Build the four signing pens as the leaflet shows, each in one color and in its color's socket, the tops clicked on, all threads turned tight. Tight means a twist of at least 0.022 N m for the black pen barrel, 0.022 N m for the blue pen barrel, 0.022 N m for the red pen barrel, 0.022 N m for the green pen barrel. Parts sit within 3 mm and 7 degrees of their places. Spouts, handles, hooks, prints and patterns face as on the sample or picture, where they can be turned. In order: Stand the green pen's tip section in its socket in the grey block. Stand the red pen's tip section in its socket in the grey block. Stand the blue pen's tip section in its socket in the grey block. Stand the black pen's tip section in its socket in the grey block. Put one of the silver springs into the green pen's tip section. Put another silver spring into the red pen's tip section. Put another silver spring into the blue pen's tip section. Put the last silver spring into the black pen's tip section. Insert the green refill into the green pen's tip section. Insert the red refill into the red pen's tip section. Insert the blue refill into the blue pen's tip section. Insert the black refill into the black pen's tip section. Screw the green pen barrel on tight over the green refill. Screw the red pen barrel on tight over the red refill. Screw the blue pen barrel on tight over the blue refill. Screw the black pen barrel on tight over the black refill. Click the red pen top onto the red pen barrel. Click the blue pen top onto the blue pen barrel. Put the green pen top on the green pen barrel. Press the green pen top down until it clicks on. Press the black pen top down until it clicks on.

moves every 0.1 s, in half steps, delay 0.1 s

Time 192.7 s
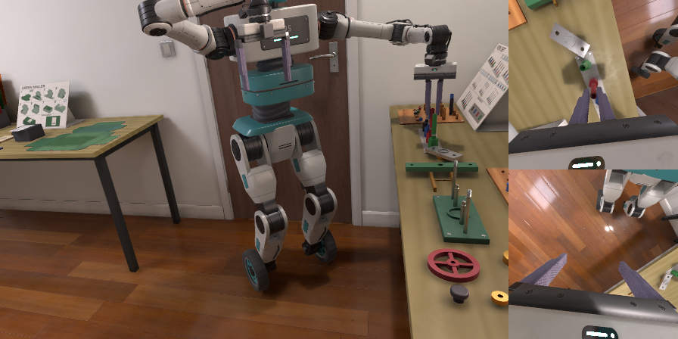C523 R503551527500600500591500541128e429495535 L648605572500600500413500549019e647539647

hold
hold
hold
hold
L500500500500526500500
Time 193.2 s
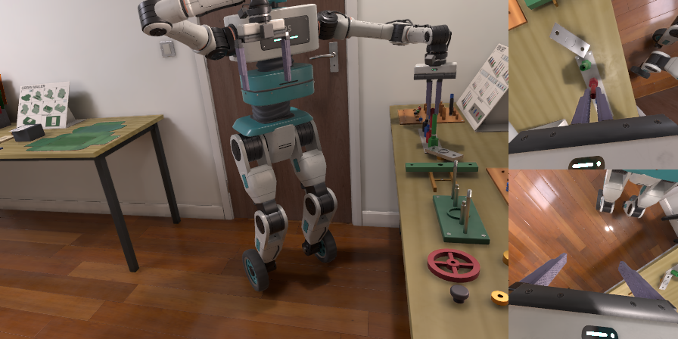C523 R503551527500600500591500541128e429495535 L648605572500600500413500549014e647539647

L500500500500570500500
L500500500500598500500
L500500500500606500500
L500500500500610500500e502490502
L500500500500610500500
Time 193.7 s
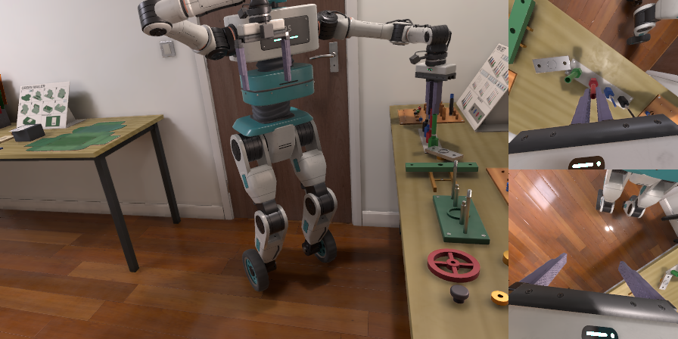C523 R503551527500600500591500541128e429495535 L648605572500600500470500595014e647539647

L500500500500610500500
L500500500500610500500
L500500500500610500500
L500500500500608500500
L500500500500608500500
